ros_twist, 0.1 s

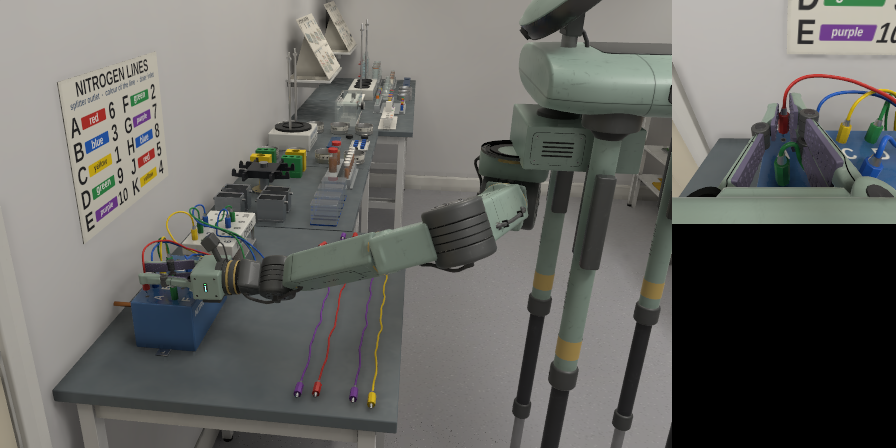R 897 225 906, 100 1 -5, 1 -100 0, 12. Base. Camera 417 1201 1443, 12 -91 -38, -99 -14 1

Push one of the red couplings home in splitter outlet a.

twist: {linear: {x: 0.000, y: 0.000, z: 0.000}, angular: {x: 0.00, y: 0.00, z: 0.00}}
gripper: {position: 0.000}
cmd_vel: {linear: {x: 0.000, y: 0.000}, angular: {z: 0.00}}
